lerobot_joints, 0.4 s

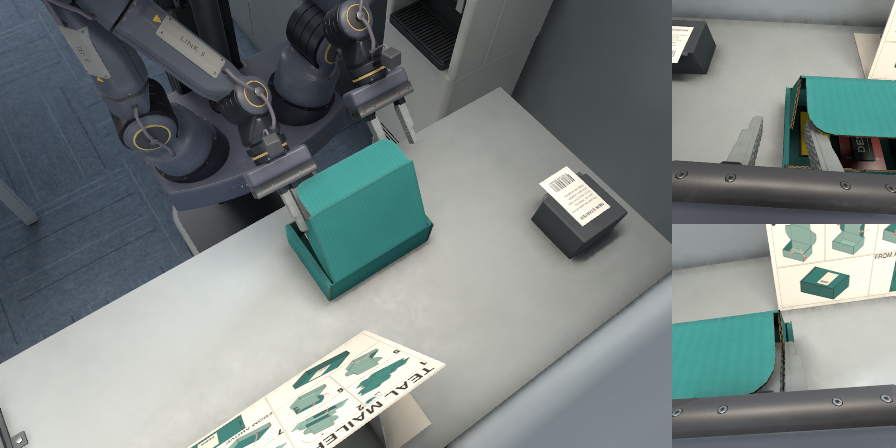R joints -81 17 -44 131 -89 33 113, 430 -69 909, 80 -2 -60, -5 -100 -2, 2. L joints -82 -12 -45 137 -82 47 82, 399 154 933, 76 0 -65, -3 -100 -4, 44. Torso joints 361. Base. Camera 814 -271 1689, -40 28 -88, 56 83 1
{"right_j1.pos": -81.5, "right_j2.pos": 17.2, "right_j3.pos": -44.2, "right_j4.pos": 131.3, "right_j5.pos": -88.6, "right_j6.pos": 33.2, "right_j7.pos": 112.8, "right_grip.pos": 2, "left_j1.pos": -81.9, "left_j2.pos": -11.5, "left_j3.pos": -45.2, "left_j4.pos": 136.7, "left_j5.pos": -81.9, "left_j6.pos": 46.7, "left_j7.pos": 82.1, "left_grip.pos": 40, "t1.pos": 360.9, "forward.pos": 0.0, "left.pos": 0.0, "turn_left.pos": 0.0}

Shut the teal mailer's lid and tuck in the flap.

{"right_j1.pos": -81.5, "right_j2.pos": 17.1, "right_j3.pos": -44.1, "right_j4.pos": 131.1, "right_j5.pos": -88.0, "right_j6.pos": 33.2, "right_j7.pos": 112.2, "right_grip.pos": 0, "left_j1.pos": -83.7, "left_j2.pos": -17.7, "left_j3.pos": -44.1, "left_j4.pos": 126.6, "left_j5.pos": -60.0, "left_j6.pos": 58.5, "left_j7.pos": 41.1, "left_grip.pos": 40, "t1.pos": 359.8, "forward.pos": 0.1, "left.pos": -0.1, "turn_left.pos": 0.0}
